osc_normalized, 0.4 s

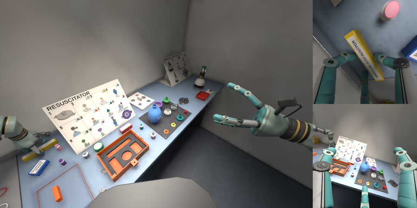R 360 -266 366, 69 72 -7, 69 -68 -25, 142, tips 0 -82 147, 71 41 147, -71 41 147. L 521 611 24, 15 16 -98, -70 -68 -22, 54, tips 0 35 147, 30 -18 147, -30 -17 147. Base. Camera 109 -10 616, 77 -10 -63, -12 -99 0

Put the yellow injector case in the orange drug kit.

[0.000, 0.000, 0.000, 0.000, 0.000, 0.000, -1.00, 0.000, 0.000, 0.000, 0.000, 0.000, 0.000, 0.000, 0.000, 0.000, -0.002, -0.001, -0.001, 0.000, 0.000, 0.000, 0.42, 0.000, -0.053, 0.000, -0.046, 0.025, -0.001, 0.047, 0.029, -0.001, 0.000, 0.000, 0.000]
